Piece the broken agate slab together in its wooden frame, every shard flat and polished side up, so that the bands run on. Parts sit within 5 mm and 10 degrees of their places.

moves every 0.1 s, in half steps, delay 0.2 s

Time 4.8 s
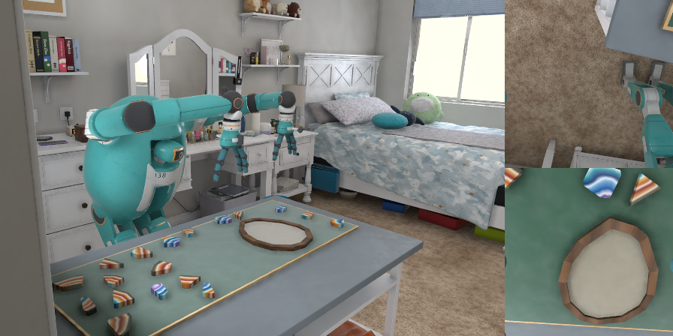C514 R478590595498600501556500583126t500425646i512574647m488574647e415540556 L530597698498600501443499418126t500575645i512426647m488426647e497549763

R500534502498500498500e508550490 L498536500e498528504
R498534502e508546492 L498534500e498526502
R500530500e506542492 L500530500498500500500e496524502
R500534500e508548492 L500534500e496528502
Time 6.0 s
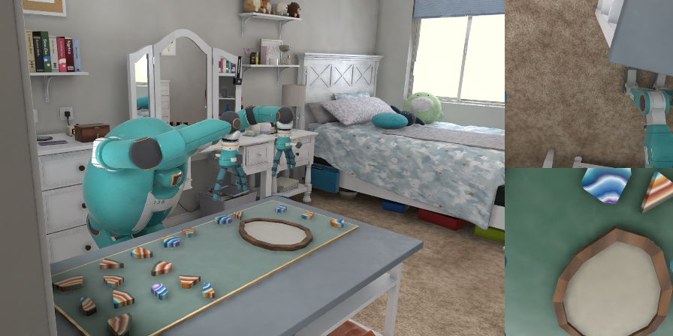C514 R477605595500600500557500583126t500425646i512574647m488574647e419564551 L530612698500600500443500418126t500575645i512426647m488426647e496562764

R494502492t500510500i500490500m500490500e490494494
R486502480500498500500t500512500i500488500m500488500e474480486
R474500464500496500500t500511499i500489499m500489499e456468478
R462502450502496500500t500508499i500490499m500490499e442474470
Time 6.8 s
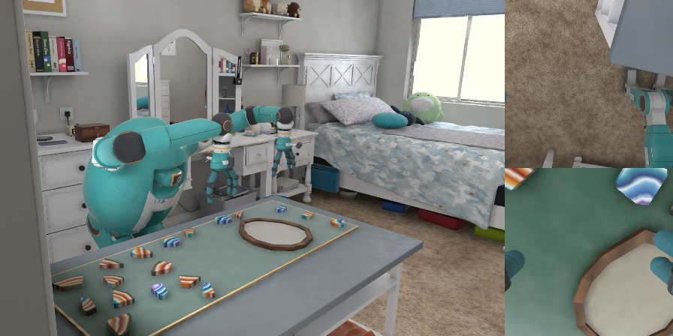C514 R470606585500600500554500584097t500441645i512556646m488556646e407559545 L530612698500600500443500418126t500575645i512426647m488426647e496562764

R447500426500494502500t500508500i500488500m500488500
R447500426500492502500t500508500i500489500m500489500
R447502428500492500500t500509500i500495500m500495500
R447502426500494500500t500509500i500495500m500495500
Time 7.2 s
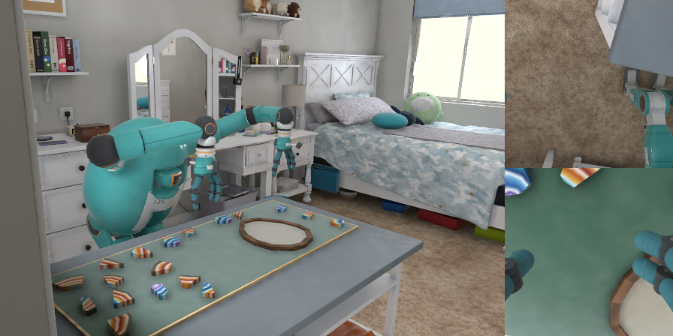C514 R459606569500600500549500587075t500449646i512541647m488541647e391560538 L530612698500600500443500418126t500575645i512426647m488426647e496562764

R449500426498494500500t500509500
R449500426498492502500t500501500i500498500m500498500
R449500428500492502500t500510499i500491499m500491499
R449500428500494500500t500505500i500499500m500499500
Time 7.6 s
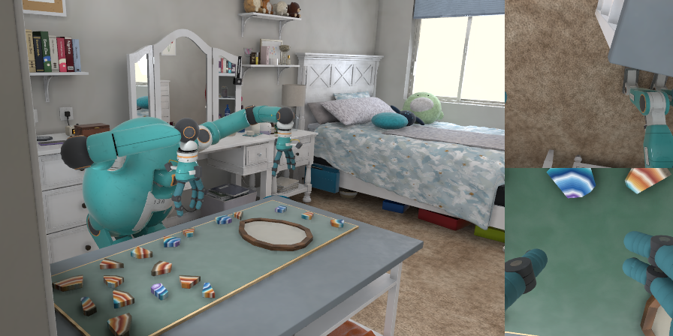C514 R447606553500600500544500590057t500460646i512534647m488534647e375561535 L530612698500600500443500418126t500575645i512426647m488426647e496562764

R449500426500494500500t500511498i500493499m500493499
R449500426500492500500t500500501i500504500m500504500
R447500428500492500500t500499500
R447500426498494500500t500497501
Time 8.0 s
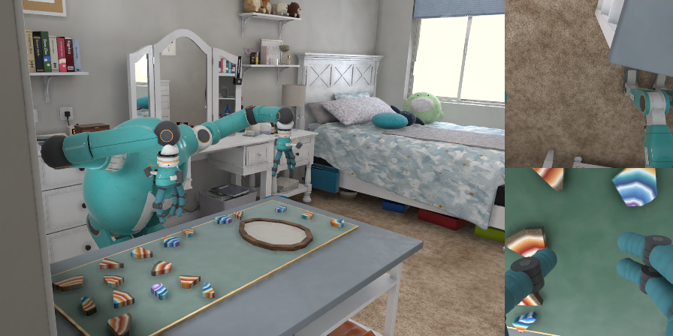C514 R436606537500600501539499592045t500467645i512530646m488530646e362561536 L530612698500600500443500418126t500575645i512426647m488426647e496562764

R447500426498494500500
R449502426500492500500
R449504428500492500500
R449510428500494502500
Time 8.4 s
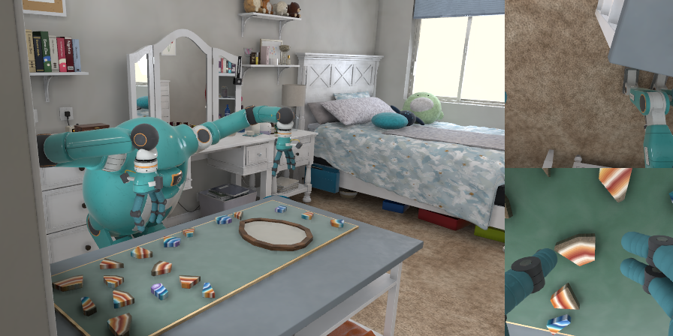C514 R425606521500600500535499594050t500466646i512533646m488533646e353561538 L530613698500600500443500418126t500575645i512426647m488426647e496562764

R451524430498494502500
R454540436498494500500
R464552450498494500500
R474558464
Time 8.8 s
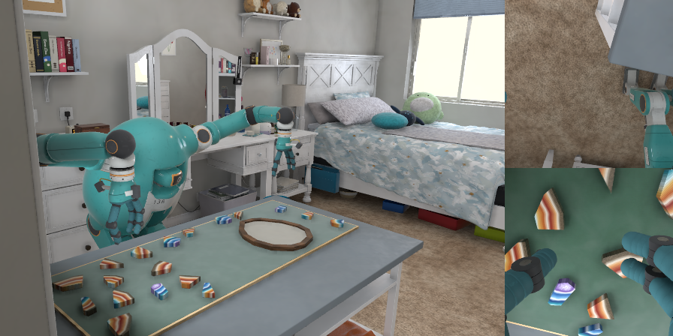C514 R414608506500600501530499596050t500466646i512533646m488533646e348561539 L530613698500600500443500418126t500575645i512426647m488426647e496562764

R486552478
R492540490
R498522498
R500508500
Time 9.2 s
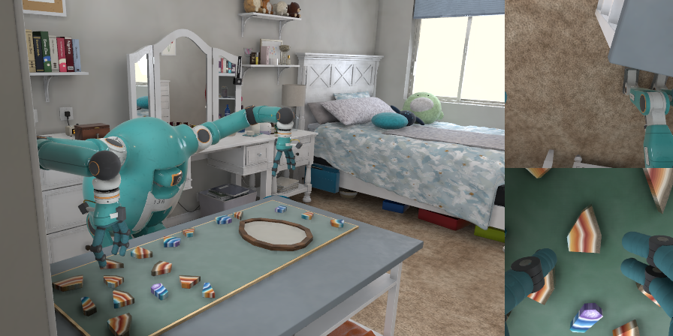C514 R408620497500600500527500596050t500466646i512533646m488533646e346562539 L530613698500600500443500418126t500575645i512426647m488426647e496562764

hold
hold
R506520496500496500500t500498500i500502501m500502501
R510538494500492500500
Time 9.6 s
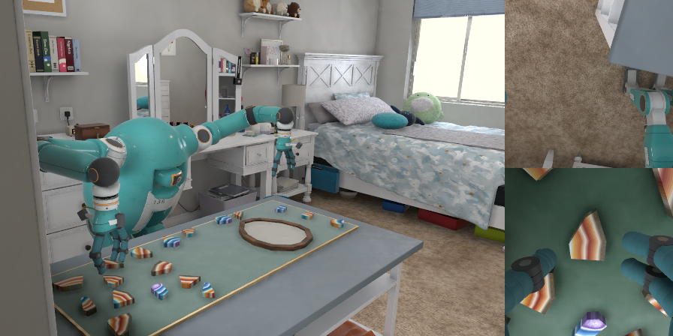C514 R407623497500600500527500596050t500466646i512533646m488533646e346563539 L530613698500600500443500418126t500575645i512426647m488426647e496562764

R512542492500492500500i500502500m500502500
R510534492500494500500
R506520496
R502508500
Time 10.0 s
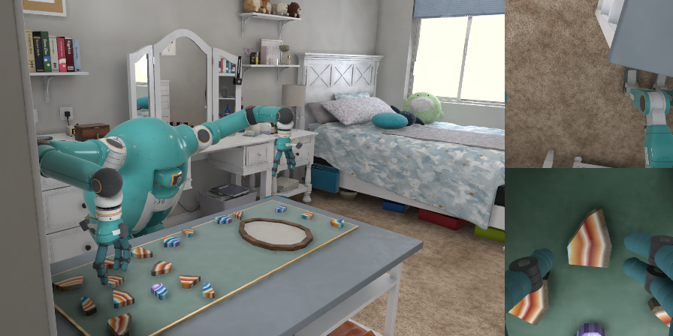C514 R409630495500600500523500597054t500464646i512535647m488535647e348565538 L530613698500600500443500418126t500575645i512426647m488426647e496562764

hold
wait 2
R498498500
R496498500
R498502500
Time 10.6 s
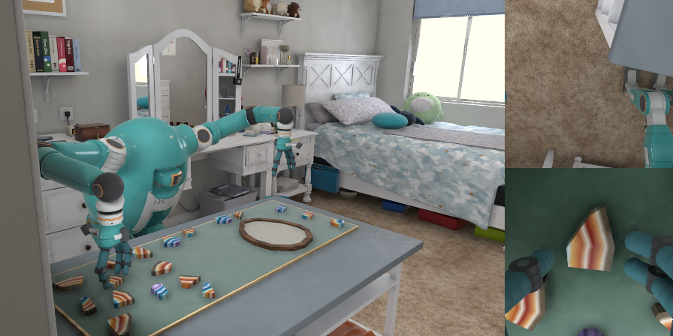C514 R410631495500600500522500598054t500464646i512535646m488536646e349566538 L530613698500600500443500418126t500575645i512426647m488426647e496562764

R500506500
R500508500
R500506500
R500506502
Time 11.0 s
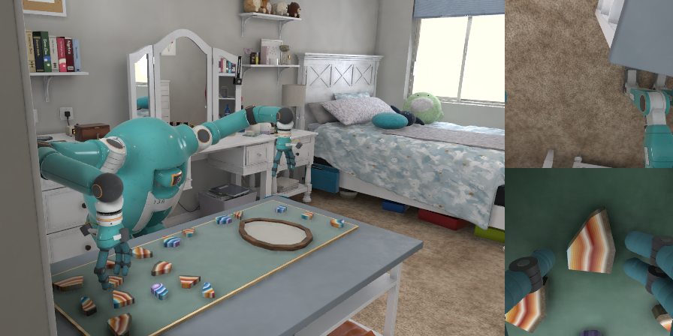C514 R409632495500600500522500598054t500464646i512536646m488536646e348566538 L530613698500600500443500418126t500575645i512426647m488426647e496562764

R500506502
R500506500
R500506498
R500506500
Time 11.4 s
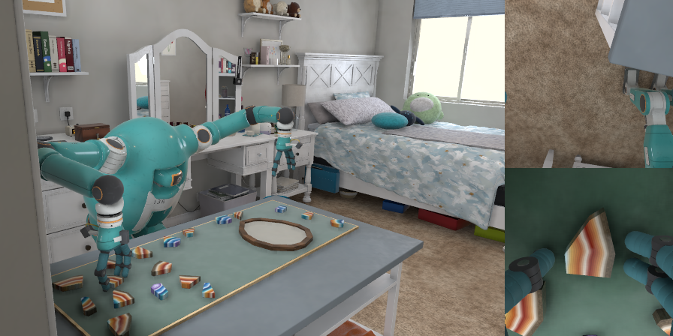C514 R409633495500600500522500598054t500464646i512536646m488536646e348566538 L530613698500600500443500418126t500575645i512426647m488426647e496562764

R500500500
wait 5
R498498500498500500500t500504500i500496500m500496500
R496494500t500505500i500495500m500495500
Rt500505500
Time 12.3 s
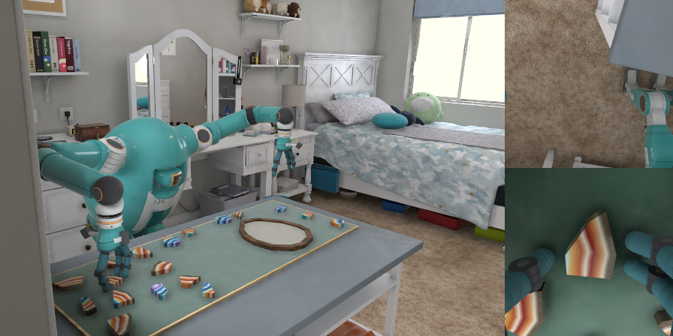C514 R409634495500600500522500598054t500464646i512536646m488536646e348566538 L530613698500600500443500418126t500575645i512426647m488426647e496562764

Rt500505500i500495500m500495500
Rt500505500i500495500m500495500
Rt500506500i500495500m500495500
Rt500506500i500495500m500495500
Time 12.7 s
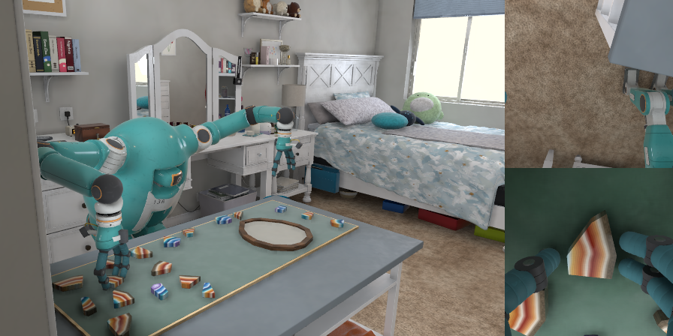C514 R409633495500600499522501598044t500469646i512531646m488531646e348565538 L530613698500600500443500418126t500575645i512426647m488426647e496562764

Rt500506500i500495500m500495500
Rt500501500i500495500m500499500
Rt500504498i500498499m500498499
Rt500509497i500495499m500495499
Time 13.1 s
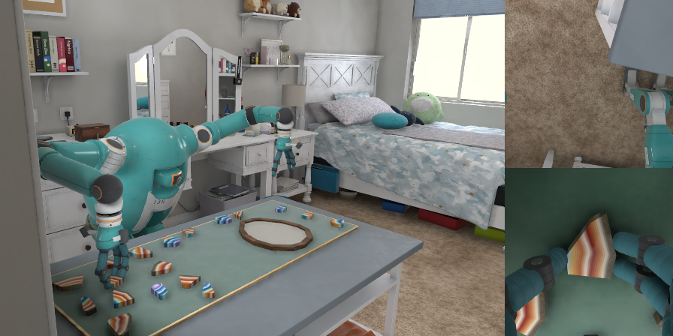C514 R409633495500600499522501598033t500475646i512526647m488526647e348565538 L530613698500600500443500418126t500575645i512426647m488426647e496562764

Rt500513496i500493498m500492498
Rt500511497i500492498
Rt500511497i500491498m500491498
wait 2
R500478500
R506456506500496500500
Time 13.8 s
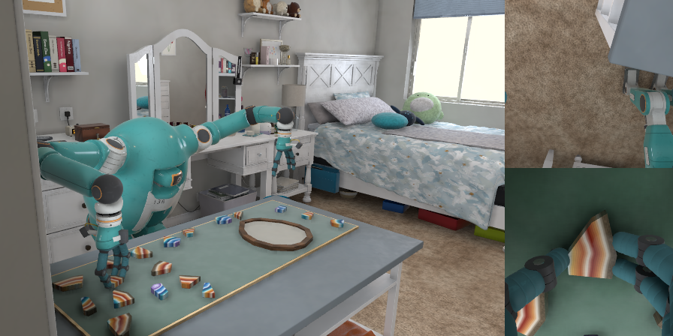C514 R409633495500600499522501598031t500477645i512525647m488525646e348565538 L530613698500600500443500418126t500575645i512426647m488426647e496562764

R536454526500472500500
R570470551498448502500
R592486565498432504500
R599496571500426504500
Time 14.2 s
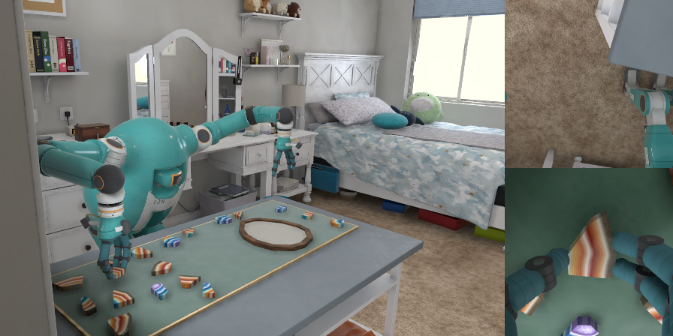C514 R412626498500600499514501599031t500477645i512525647m488525646e348565538 L530612698500600500443500418126t500575645i512426647m488426647e496562764

R599500571500426504500
R599500571500426504500e580514491
R599500573500426504500
R599498573500424502500
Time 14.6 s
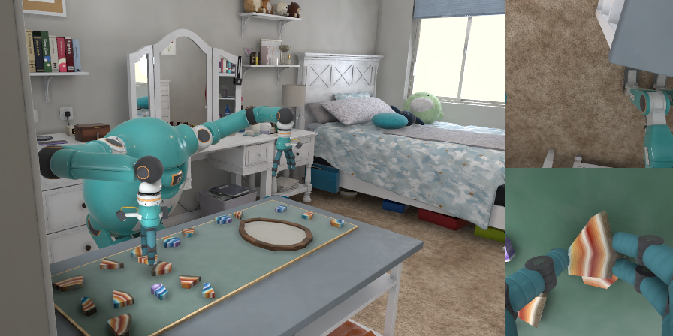C514 R432624512498600498462501592031t500477645i512525647m488525646e361569534 L530613698500600500443500418126t500575645i512426647m488426647e496562764

R599500573502424502500
R599500571502426504500
R601500571500426506500
R599500571500426506500
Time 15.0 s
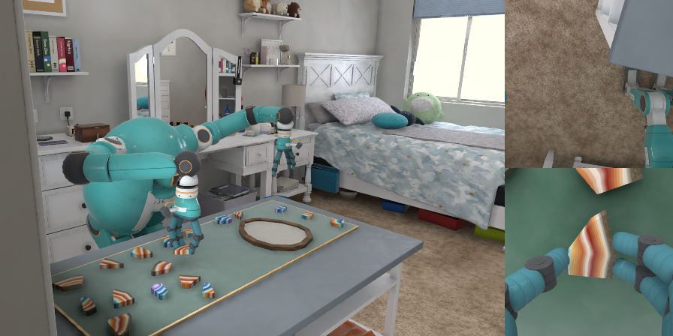C514 R453624527497600497418499558031t500477645i512525647m488525646e380572534 L530613698500600500443500418126t500575645i512426647m488426647e496562764

R599500573502426504500
R599500573502424504500
R599500573502424506500
R599500571502424506500
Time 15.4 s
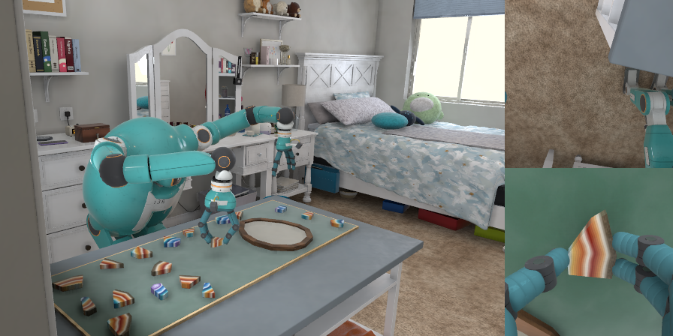C514 R475624543495600495400495507031t500477645i512525647m488525646e403574540 L530613698500600500443500418126t500575645i512426647m488426647e496562764

R595500569504428506500
R590500565504432504500
R570502551502448502500
R546502532500464502500
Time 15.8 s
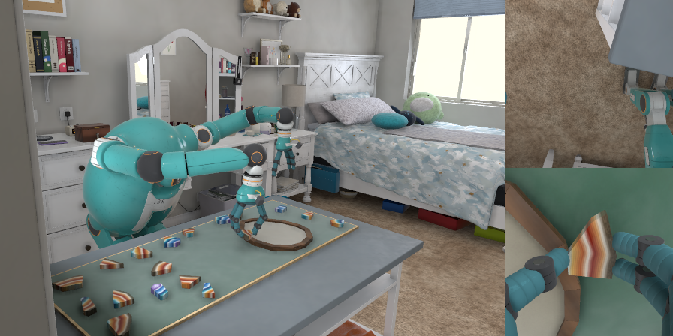C514 R496624558493600494412491453031t500477645i512525647m488525646e426574555 L530613698500600500443500418126t500575645i512426647m488426647e496562764

R522502514500482500500
R506500504500494500500
R500500500
hold
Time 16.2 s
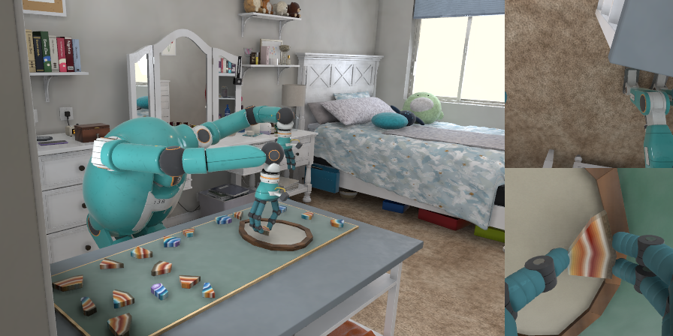C514 R507625566492599493429490430031t500477645i512525647m488525646e437574568 L530613698500600500443500418126t500575645i512426647m488426647e496562764

hold
R494504502
R488508504500498502500
R490508504
